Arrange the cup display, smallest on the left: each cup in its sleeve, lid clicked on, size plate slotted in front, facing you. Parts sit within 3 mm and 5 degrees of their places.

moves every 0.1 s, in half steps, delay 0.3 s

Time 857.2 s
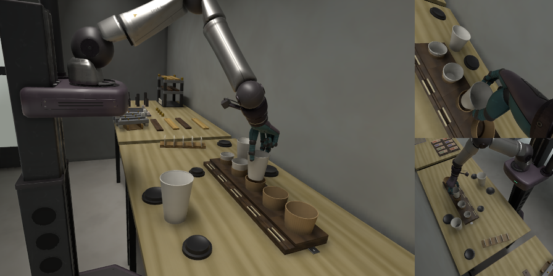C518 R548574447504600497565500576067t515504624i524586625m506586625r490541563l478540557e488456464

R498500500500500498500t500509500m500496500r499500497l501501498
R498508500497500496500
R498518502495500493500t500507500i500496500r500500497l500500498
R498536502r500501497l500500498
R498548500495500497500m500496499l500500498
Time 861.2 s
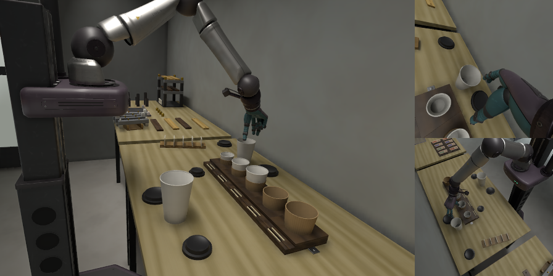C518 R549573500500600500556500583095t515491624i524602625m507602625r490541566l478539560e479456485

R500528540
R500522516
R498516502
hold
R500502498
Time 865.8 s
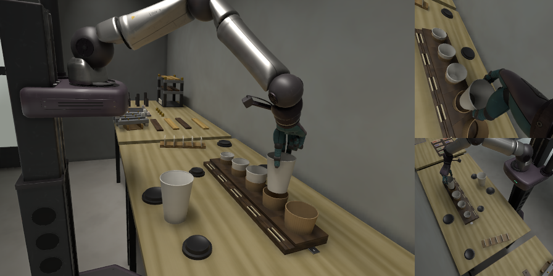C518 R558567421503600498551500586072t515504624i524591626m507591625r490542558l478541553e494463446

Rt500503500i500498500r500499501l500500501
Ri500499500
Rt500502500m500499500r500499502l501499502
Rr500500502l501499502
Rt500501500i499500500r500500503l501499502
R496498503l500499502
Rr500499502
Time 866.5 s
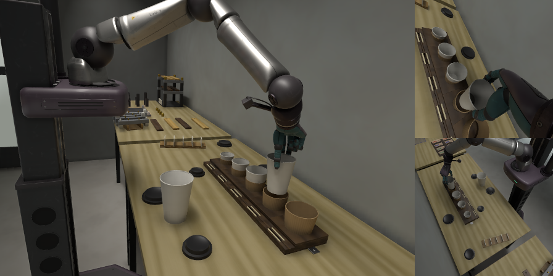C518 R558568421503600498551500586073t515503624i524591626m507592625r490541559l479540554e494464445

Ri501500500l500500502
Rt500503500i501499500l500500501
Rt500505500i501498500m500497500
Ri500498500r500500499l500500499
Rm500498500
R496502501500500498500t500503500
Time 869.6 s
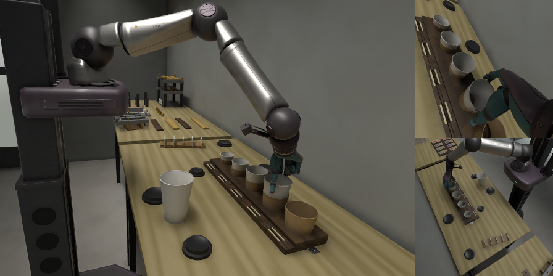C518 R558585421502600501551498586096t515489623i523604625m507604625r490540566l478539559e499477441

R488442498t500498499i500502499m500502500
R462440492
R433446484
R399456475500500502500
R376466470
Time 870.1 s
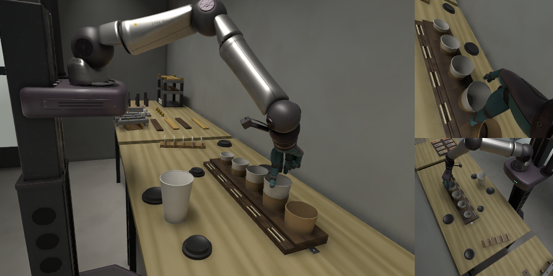C518 R558581420502600501551498586096t515490624i523604625m507604625r490540566l478539560e498472442

R362474470
R354482472
R352486474500498502500
R351490476
R351492476498498502500
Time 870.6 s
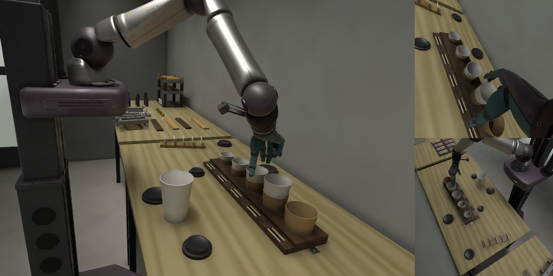C518 R539571416502600501551498586096t515488623i523606624m507606625r490540566l478539560e492459442

R351494476
R353498478499500504500
R359502479
R378510482
R403518484
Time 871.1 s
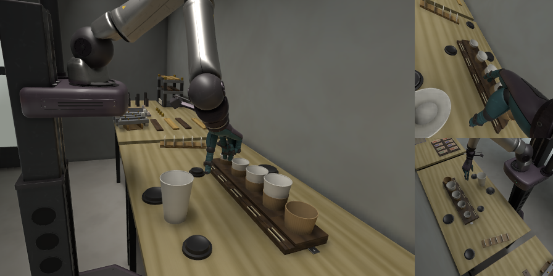C518 R509569411501600500551499586096t515488623i523606624m507606625r490540566l478539560e486450439

R436524490
R465524493
R486520498
hold
R498506500
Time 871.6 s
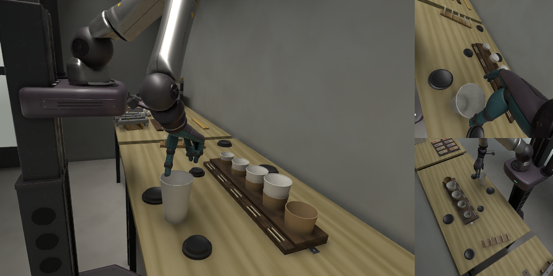C518 R485571407500600500551500586096t515488623i523606624m507606625r490540566l478539560e485449431

hold
hold
hold
hold
hold
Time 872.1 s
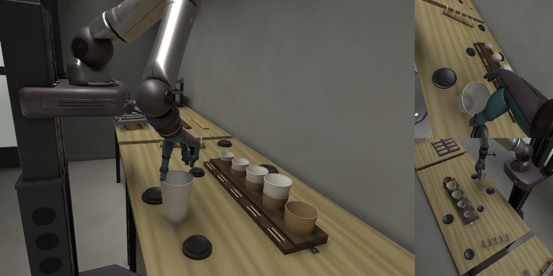C518 R484574407500600500551500586096t515488623i523606624m507606625r490540566l478539560e486451430

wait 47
R498506498
R500516498
R500526498
R498530500t500511502i500492502m500494500
R498528500i500490502m500489500
R498524500
R498516500i500495500m500495500
R498512500t500504501i500499500m499500500
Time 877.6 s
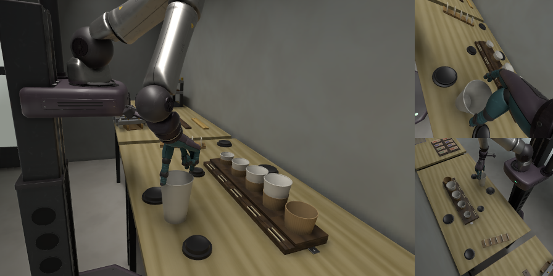C518 R484578406500600500551500586096t515489623i523605624m507605625r490540566l478539560e487454428

R498510500t500509502i500498501m500498501r500500498l501500498
R498506500r500500497
R498494500t500509501i500496501m500497500l501500497
R500482502i500495501r500500497
R516466500m500497500r500500497l500500498
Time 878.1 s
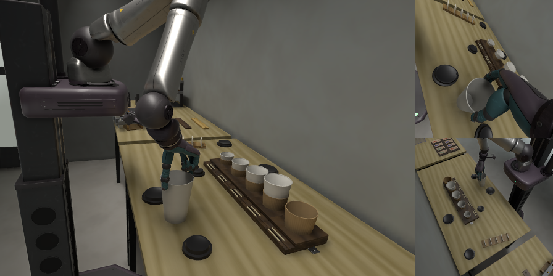C518 R484581406500600500551500586086t515497624i524598625m506598625r490540565l478539559e489457427

R536452497t501506500l500500498
R566446492r499500497l500500498
R592446490
R614450489500498498500m500497500r500501498l500501498
R625454487
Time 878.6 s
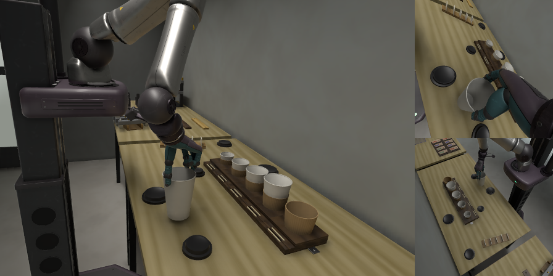C518 R486577406500600500551500586083t515499625i524598626m506597625r491540561l479539556e487454429

R631458484499498496500
R631462484499498496500t500506501i499496500r499501499l500501499
R631464484
R631466484497498496500
R631468484
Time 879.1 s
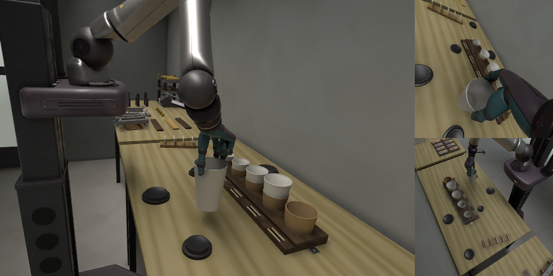C518 R509567404500600500550500587082t515499624i524597626m506596625r490541558l479540553e486451435

R633468484497498496500
R633472484
R633474484499498496500
R627478485
R617484484
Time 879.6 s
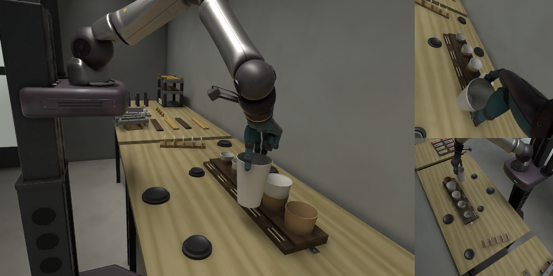C518 R536560400502600499549500587082t515499625i523597625m506596625r490542558l478541552e490456435

R595492486
R571502489
R542512494
R520518499
R506514501
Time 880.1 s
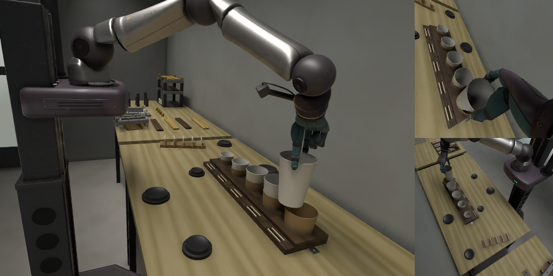C518 R562557397502600499548500588082t515500625i523597625m506596625r490542558l478541552e495469429

R500510502
hold
hold
hold
R494506501497500496500
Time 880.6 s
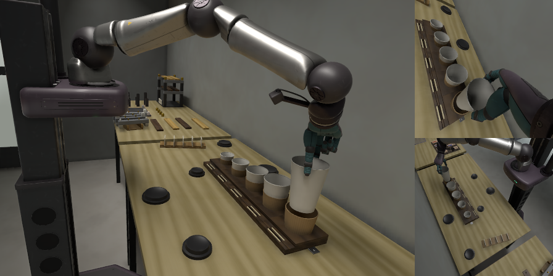C518 R568559396503600499548500588082t515500625i523597625m506596625r490542558l478541552e496476426

R492516499495500495500
R492532499495500495500
R494546501
R496556501
R498558500
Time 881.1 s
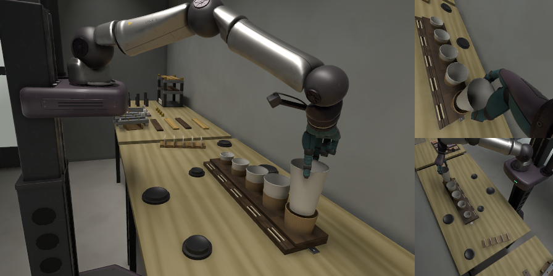C518 R568561395505600497548500588082t515500625i523597625m506596625r490542558l478541552e496475426

R498552500
R496542501
R494530503t499505501i500497501
R492518503
R498512500503500504500t499507500i500495501m500496500
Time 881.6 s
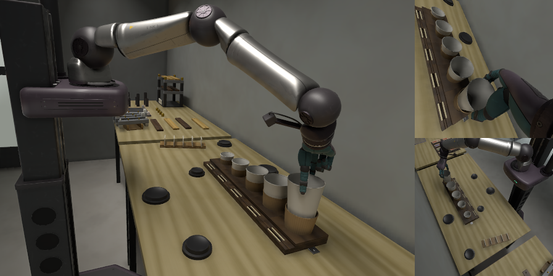C518 R568573395506600496548501588082t515500625i523597625m506596625r490542558l478541552e498481426

R504510497503500508500
R507512495503500508500
R506514497503500506500t500505500i500497500m500498500
R502512498t500502500i500499500m500499500
R500508500t500499500i500502500m500502500
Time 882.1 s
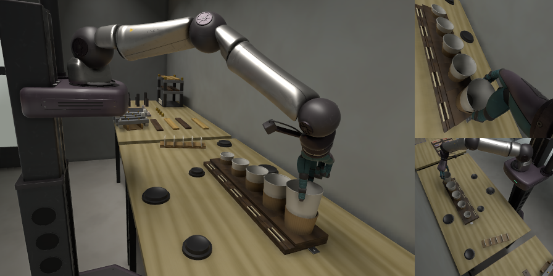C518 R568577395503600498548501588081t514500624i523596626m506596625r490542558l478541552e498485424

Rt500497501i500503501m500504500
Rt500495501m500506500
Rt501490499i500507499m500509500r500500502l501498502
Rt501491498l500499504
Rr500499506
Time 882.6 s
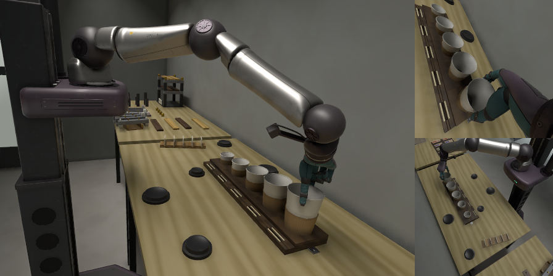C518 R569579395501600499548501588087t514497624i524600626m506598625r490542558l478541552e498489422

Rt500498499l500500503
R496492501r500499505
R496482501l501500502
R496468503
R494456503r500500501
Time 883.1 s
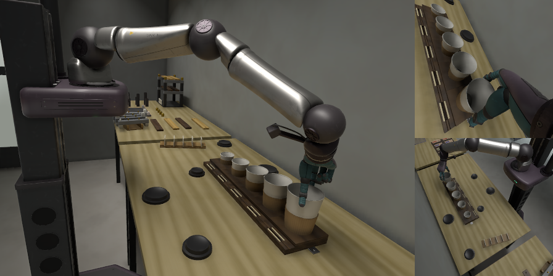C518 R569579395501600499548501588096t515487623i523603625m506606625r490541563l478540557e498490422

R488454512l500499501
R474462526
R455474549t500518502i500489500m500488500
R436490572500498500500l501500501
R421502591500496502500t500516501i500489500m500489500
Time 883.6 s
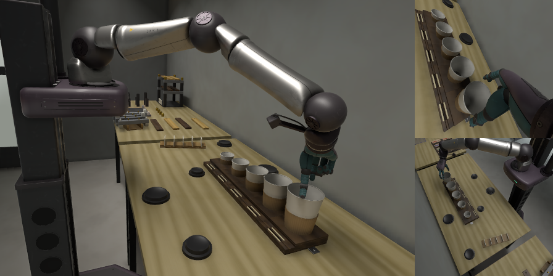C518 R568572396502600499548500588096t515488623i523604625m506606625r490540566l478539559e498485424

R412514602500494502500t500505500i500490500m500488500
R409522607500492502500t500505500i500495500m500490500e483436573
R409526609500488502500i500496500m500495500
R411530609500486502500t500503500i500501500
R411532609500486502500t500506500i500498500m500499500r500500499l500500499
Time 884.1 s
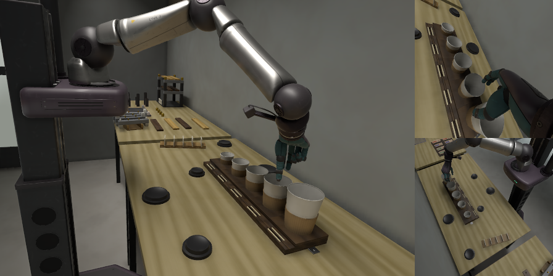C518 R556571409501600499547500588070t515506624i523590626m506592626r490540566l479539560e497471438

R413534608500484502500t500501500m500498500r501500500l500499500
R411534607500484502500t500503500m500497500l500500499
R413536606500484500500t500498500m500499500r500500501l500500501
R411536607500484500500
R413536606502482500500
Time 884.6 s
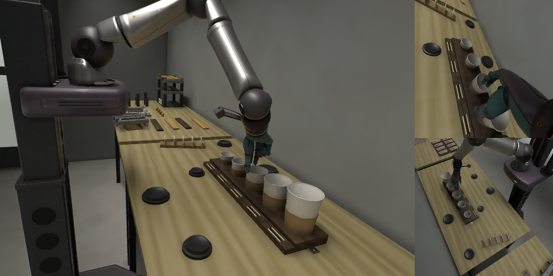C518 R537578434501600499537501593059t515511625i523585626m506585626r490540566l479539559e493461451

R411538605502482502500
R410540603502482502500
R410542601500484502500
R410544599500484502500
R412546596500486502500
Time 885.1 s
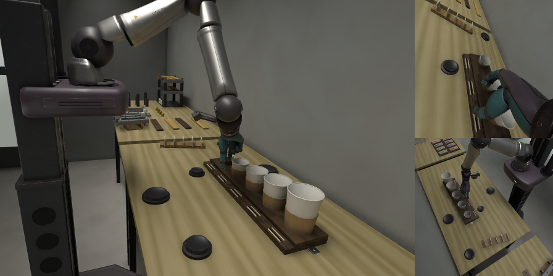C518 R519586456501600499526500597060t515510625i523585626m506585626r490540566l478539560e490458462

R420546585500486502500
R432544569500490500500
R451538548
R470534527500496500500
R486524512
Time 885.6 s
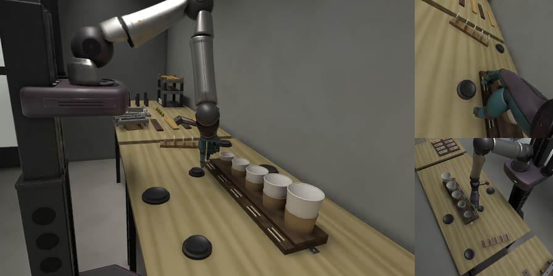C518 R502596476500600499515501599060t515510625i523585626m506585626r490540566l478539560e488460472

R494516503
R498508500
hold
hold
R500500498
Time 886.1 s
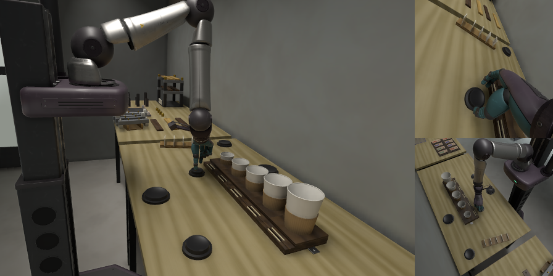C518 R497602481500600499513501599060t515510625i523585626m506585626r490540566l478539560e489465475

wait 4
R499500496
hold
hold
R499506496t500502500i500499500m500499500r500500499l500500499
R499512496502500500500t500507500i500497500m500496500r500500498l501500498
R499520496t500502500i500499500m500499500r500500499l501500500
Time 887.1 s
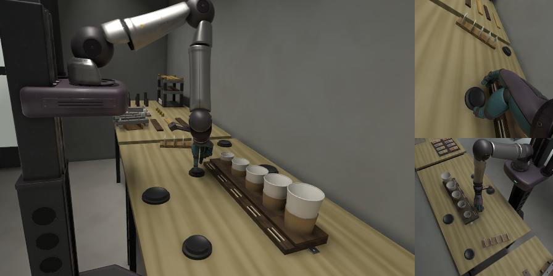C518 R497602481500600499513501599060t515510625i523585626m506585626r490540566l478539560e490466475

R500522498t500506500i500497500m500496500r500500499l500500499
R500520498i500495500m500495500r500500501l500500501
R498516498
Ri500495500m500496500
R500504498t500503500i500499500
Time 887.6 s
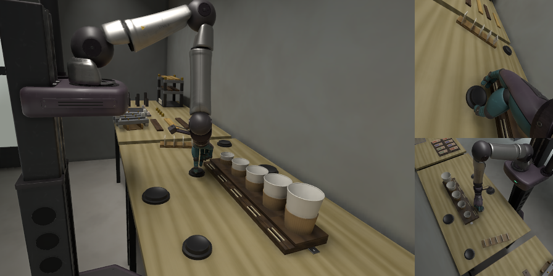C518 R497605480500600500513500599054t515514625i523583626m506582626r490540565l479539559e491469475

Rt500507499i500497500m500496499r500500498l500500498
Rt501512498i500496499m500495499r500500497l501500497
Rm500495499
R498500498t501511498i500494499m500494499r500500497l501501497
R498490498t500509498m500495499r500500497
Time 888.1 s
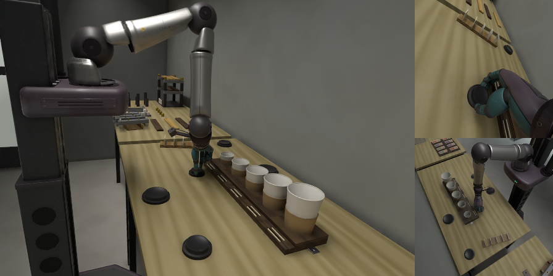C518 R497607480500600501513500599044t515518625i523578626m506577625r490540565l479539559e492471474

R500480500t500508499i500495500l500500498
R509462503t500507499i499496500m500496499r500500497l500500498
R520446509500502500500l500500498
R540428520500506500500t500506500i499497500m500497500r500501498l500501498
R557418532500510500500t500505500e458430515
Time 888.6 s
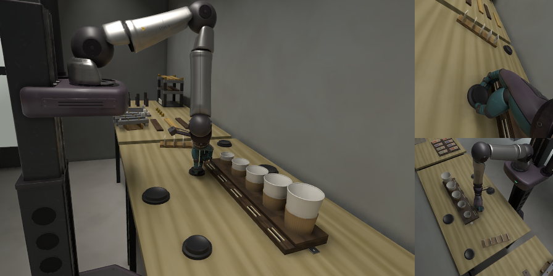C518 R497605480500600500513500599043t515519624i524577625m506576625r490540561l479540555e492470474

R579416541500514500500i500498500r500502499l500501500
R592424547500516500500t500504499m500498499r500501501l500500501
R601440551500516500500t500503499i500499499l500500502
R600458556500516500500i500499500m500499500r500499503l500499502
R586484550500512500500l501499502
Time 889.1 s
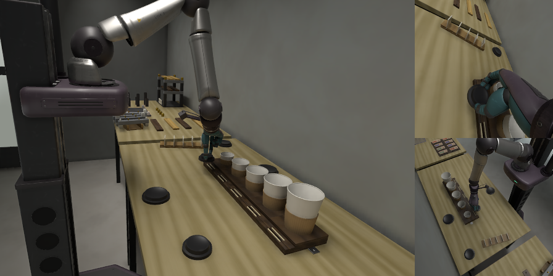C518 R508591486500600500519500598044t515518625i523577626m506576626r490542558l479541553e485457476

R567504542t501507500i500497500m500497500
R543520528t501510499i499495499m500494499r499501499l500501499
R522522515m500495499r499500497l500501498
R507518503t500508499
R502510500t500506499i500497500m500497499r500501498l500500498
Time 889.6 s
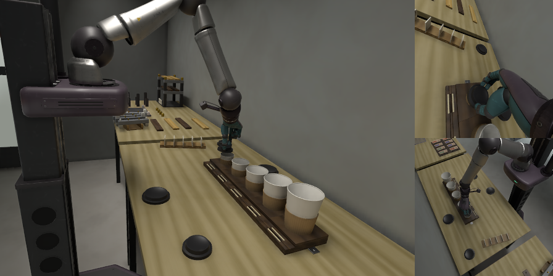C518 R526585496499600500527501596044t515518624i524578626m506577626r490541561l479540555e482455480

Rt500504499i500498500l501500500
R498502498m500498499r500500501
Rt500503500i500499500r500499502l501499502
Rt500505500i500498500r500499503l500499502
Rt500508499i500497499m500497499r500500501l500500501
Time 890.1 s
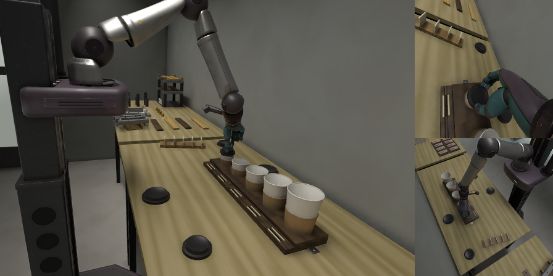C518 R528588497499600500527500596044t515518624i524577625m506576625r490542558l479541553e484459480

Ri500496500r500501499l500501499
R499502496500502498500t500506499i500497500
R499506496m500497500
R499510496502500498500t501505500
R500514498502500498500t501504500i499498500r500500501l501500501
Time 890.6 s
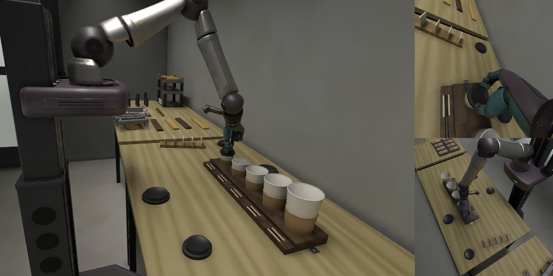C518 R528589497500600500527500596043t515518624i524577625m506577625r490542560l478540554e484459480

R500520498m500498500
R498528498t500503500i499499500r500499502l500499502
R498532498r500499502l500499502
R497532496t500503500m500499500r500499502
R497532496t500503500l501500502
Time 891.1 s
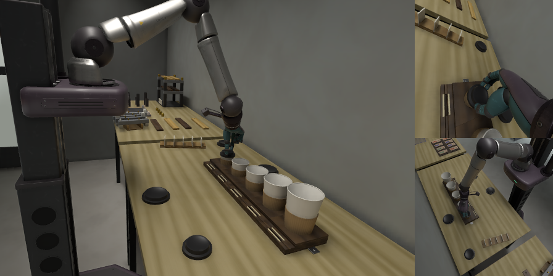C518 R528591497501600500528499596044t516518625i523577626m506576626r490542560l479541555e485461480

Rt500505499i500499500m500498500r500500501
R497532496t500510499i500496500m500496500r500500499l500500499
Rt500513498i500495500m500495499r500500497l500500498
R497522494t500514498
R497506494r500500497l501501498
R500494498495500505500r500501497l501501498
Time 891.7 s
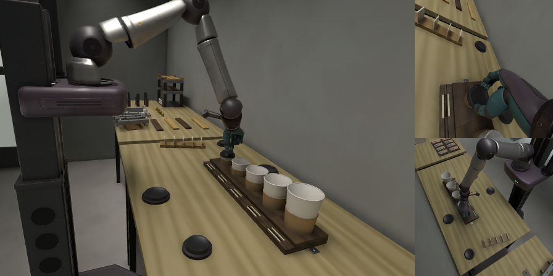C518 R528592497502600502528497596044t516516624i523577625m506575625r490541563l479540557e486463480

R502486500491500509500
R507482503490498514500t500511499r500501498l500500498
R509482505488500516500t500509499i500496499m500496499r499501498l500500498
R509488505490500516500t500507499i500497499m500497499l500501498
R507494503494500511500t500505500i500498500r500501500l500501500
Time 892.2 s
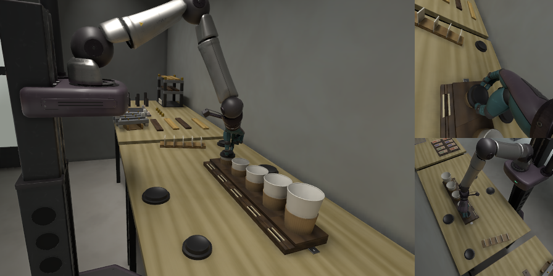C518 R528592497499600500528500596043t515518624i524577625m506576625r490541558l479541553e486462480

Rt501504500m500498500r500500502l500500502
Ri499498500r500499503
Rt501504500i499499500r500499503l501499503
Rt500503500m500498500r500499503
Ri500499500r500499503l501499502
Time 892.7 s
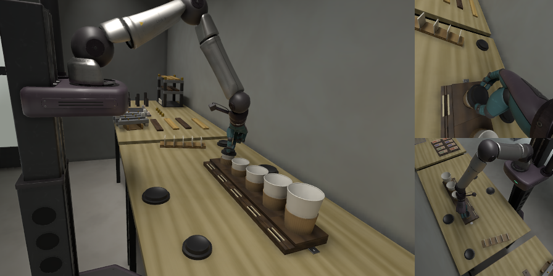C518 R530590498490599494527508596044t515517625i524577626m506576625r490542557l478541552e484462484

Rm500499500l500499502
R498500498r500500502
R491504495507500491500t500502500r500500502l500500502
R484508490511500482500i500499500
R484510488511500480500t500502499
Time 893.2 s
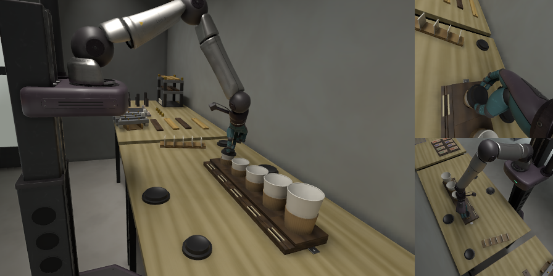C518 R530589498490599494527508596045t516517625i524578626m506576626r490540562l479540556e484462484

R488508490508500485500
Rt500501500i500499500m500499500
Rt500499501i500501500m500501500
Rt500497501i500503500m500504500
Rt500495500i500506500m500506500
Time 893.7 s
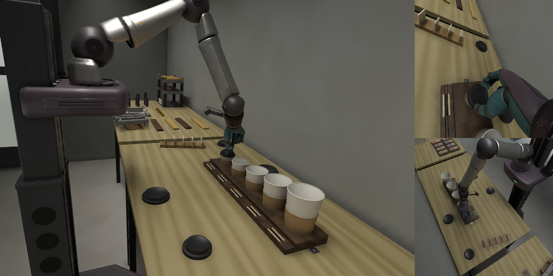C518 R528591497499600500528501596045t516517624i524578626m506576626r490541564l479540558e485461480

Rt500490500i500509500m500510500r500500501
Rl500499501
Rt500495499r500500502
Rl500500501
hold
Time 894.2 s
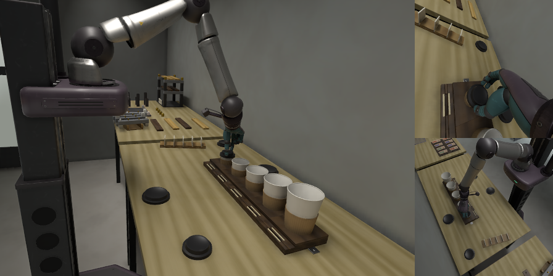C518 R528591497500600500527500596056t515511625i524583626m506582626r490540564l479540558e486461479

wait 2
R498488498
R498476498t500498500i500501499m500501499
R495464491
R493458479i500501500
R487462451m500501500
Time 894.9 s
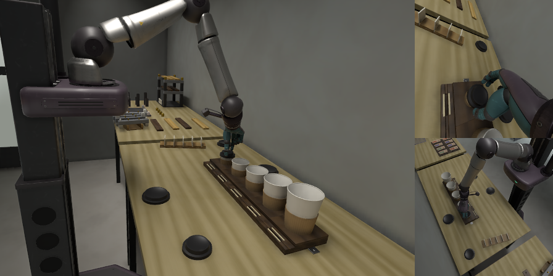C518 R528591497500600500527500596066t515507624i524587626m507587626r490540566l478539559e486461479

R480470422
R473484391
R468494371
R466502359
R468508355500502500500
